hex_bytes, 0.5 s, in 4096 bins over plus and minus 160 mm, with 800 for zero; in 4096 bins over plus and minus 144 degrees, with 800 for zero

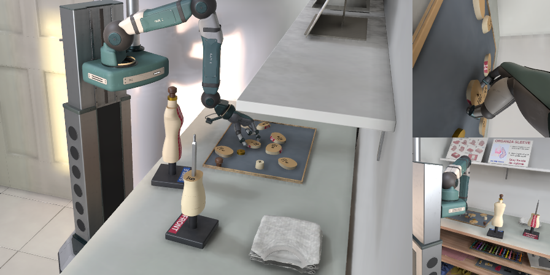R 206 835 1784, 39 74 -55, 82 -1 57, 33, tips 15 13 124, 16 78 125, 6 43 69. Base. Camera 861, 1 42 91, 100 -3 0

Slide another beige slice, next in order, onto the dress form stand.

7667FF75C80B81D80DCF6800800800800800800800800800800800800
